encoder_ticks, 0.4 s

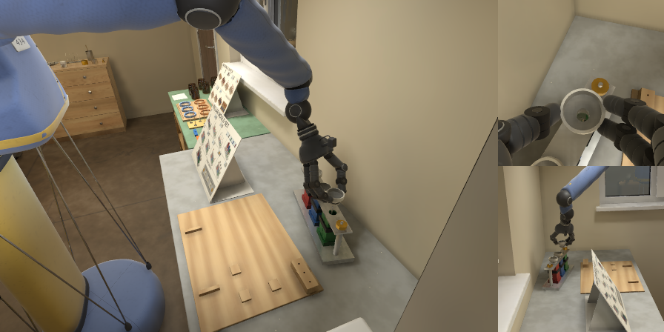R joints 96 31 -129 79 -75 -21 -52, 904 -481 948, 19 -58 -80, -97 -24 -5, 44, tips 0 -34 176, 15 35 178, -15 30 178. Torso joints 846. Base. Camera 462 -1011 1471, 27 79 -54, 94 -34 -4
3141,2403,579,2948,1193,1814,1460,44,0,-34,176,15,35,178,-15,30,178,846,0,0,2048

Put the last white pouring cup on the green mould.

3131,2400,577,2942,1201,1805,1464,29,0,-29,175,15,31,177,-15,27,177,846,0,0,2048
